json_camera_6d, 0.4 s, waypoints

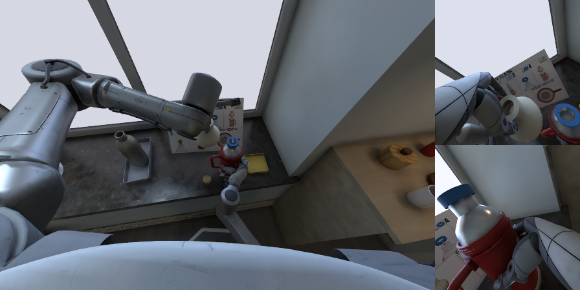R 69 80 770, -35 -41 84, 92 -31 23, 94, tips 9 -6 133, 26 106 136, 8 104 136, -10 102 132. L -45 -84 579, 1 58 81, 25 78 -57, 35, tips 13 -15 134, 16 -84 135, 7 -48 68, -11 -47 60. Base. Head 3 54. Camera 771, 0 -58 -81
{"right": {"position": [0.069, 0.080, 0.770], "rotation": [-0.163, -0.857, -0.490, 0.924, -0.307, 0.230], "gripper": 0.094, "thumb": [0.009, -0.006, 0.133], "index": [0.026, 0.106, 0.136], "middle": [0.008, 0.104, 0.136], "ring": [-0.010, 0.102, 0.132]}, "left": {"position": [-0.045, -0.084, 0.579], "rotation": [0.967, -0.210, 0.144, 0.255, 0.784, -0.566], "gripper": 0.035, "thumb": [0.013, -0.015, 0.134], "index": [0.016, -0.084, 0.135], "middle": [0.007, -0.048, 0.068], "ring": [-0.011, -0.047, 0.060]}, "base": [0.000, 0.000, 0.000], "head": [0.054, 0.943]}

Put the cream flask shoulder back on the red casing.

{"right": {"position": [0.069, 0.080, 0.770], "rotation": [-0.165, -0.851, -0.498, 0.924, -0.311, 0.225], "gripper": 0.081, "thumb": [-0.006, 0.034, 0.132], "index": [0.025, 0.093, 0.139], "middle": [0.006, 0.086, 0.135], "ring": [-0.009, 0.096, 0.133]}, "left": {"position": [0.022, -0.091, 0.555], "rotation": [0.841, -0.440, 0.315, 0.541, 0.682, -0.492], "gripper": 0.021, "thumb": [0.015, -0.042, 0.129], "index": [0.019, -0.058, 0.129], "middle": [0.007, -0.047, 0.069], "ring": [-0.011, -0.046, 0.060]}, "base": [0.000, 0.000, 0.000], "head": [0.053, 0.943]}
